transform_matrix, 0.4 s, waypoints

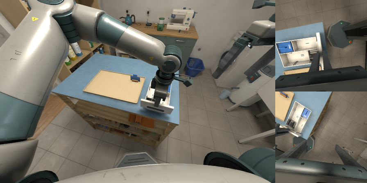R 383 -409 296, 0 0 -100, 0 -100 0, 128. L 392 -136 108, 0 0 -100, -92 38 0, 13. Camera 132 -10 527, 64 -6 -76, -9 -100 0
right matrix: 1.000 0.000 -0.002 0.383 0.000 -1.000 0.001 -0.409 -0.002 -0.001 -1.000 0.296; gripper: 0.128
left matrix: -0.385 -0.923 0.001 0.392 -0.923 0.385 0.002 -0.136 -0.002 0.000 -1.000 0.108; gripper: 0.013

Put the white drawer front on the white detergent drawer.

right matrix: 1.000 0.000 -0.001 0.383 0.000 -1.000 0.000 -0.409 -0.001 0.000 -1.000 0.296
left matrix: -0.384 -0.923 0.002 0.392 -0.923 0.384 0.001 -0.137 -0.002 -0.001 -1.000 0.078; gripper: 0.000
